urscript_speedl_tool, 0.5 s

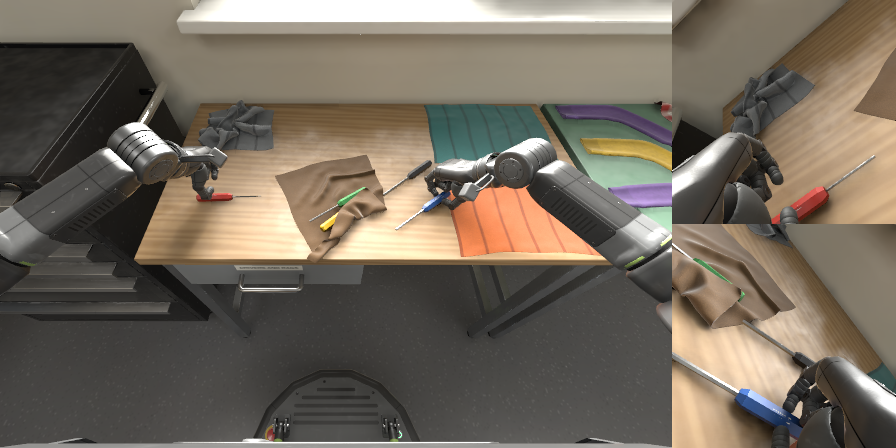R 245 553 444, 0 100 0, -57 0 82, 6, tips 18 32 107, 18 61 108, 6 45 65, -10 42 58, -22 41 52. L -279 513 450, 0 100 0, 0 0 -100, 13, tips 18 -27 107, 17 -67 108, 6 -43 74, -10 -40 66, -21 -40 59. Base. Head 0 52. Camera 1338, 0 83 56, 100 0 0

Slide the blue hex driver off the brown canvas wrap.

speedl(in_tool([0.000, 0.013, 0.011, 0.01, 0.00, -0.30]), a=5) # right
rq_move(250) # right
set_thumb([0.000, 0.000, 0.000]) # right
set_index([0.000, 0.000, 0.000]) # right
set_middle([0.000, 0.000, 0.000]) # right
set_ring([0.000, 0.000, 0.000]) # right
set_little([0.000, 0.000, 0.000]) # right
speedl(in_tool([0.000, 0.000, 0.000, 0.00, 0.00, 0.00]), a=5) # left
rq_move(219) # left
set_thumb([0.000, 0.000, 0.000]) # left
set_index([0.000, 0.000, 0.000]) # left
set_middle([0.000, 0.000, 0.000]) # left
set_ring([0.000, 0.000, 0.000]) # left
set_little([0.000, 0.000, 0.000]) # left
set_base([0.000, 0.000, 0.000])
set_head([0.00, 0.00])
